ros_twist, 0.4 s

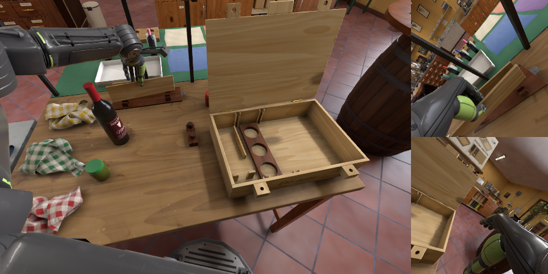R 405 -443 226, 41 4 -91, 90 11 41, 96, tips 15 -12 123, 21 106 124, 4 106 125, -13 107 122, -28 104 102. L 638 364 112, -6 16 -98, -93 -37 -1, 0, tips 17 -39 124, 21 -54 126, 4 -53 125, -13 -51 121, -28 -50 110. Base. Head 10 52. Camera 95 12 528, 61 11 -79, 17 -98 0

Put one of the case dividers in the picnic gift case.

right_twist: {linear: {x: 0.001, y: 0.000, z: 0.000}, angular: {x: 0.00, y: 0.00, z: 0.00}}
right_gripper: {position: 0.096}
right_thumb: {thumb_x: 0.000, thumb_y: 0.000, thumb_z: 0.000}
right_index: {index_x: 0.000, index_y: 0.000, index_z: 0.000}
right_middle: {middle_x: 0.000, middle_y: 0.000, middle_z: 0.000}
right_ring: {ring_x: 0.000, ring_y: 0.000, ring_z: 0.000}
right_little: {little_x: 0.000, little_y: 0.000, little_z: 0.000}
left_twist: {linear: {x: 0.002, y: -0.001, z: 0.054}, angular: {x: 0.00, y: 0.00, z: 0.00}}
left_gripper: {position: 0.000}
left_thumb: {thumb_x: 0.000, thumb_y: 0.000, thumb_z: 0.000}
left_index: {index_x: 0.000, index_y: 0.000, index_z: 0.000}
left_middle: {middle_x: 0.000, middle_y: 0.000, middle_z: 0.000}
left_ring: {ring_x: 0.000, ring_y: 0.000, ring_z: 0.000}
left_little: {little_x: 0.000, little_y: 0.000, little_z: 0.000}
cmd_vel: {linear: {x: 0.000, y: 0.000}, angular: {z: 0.000}}
head: {pan: 0.00, tilt: 0.00}
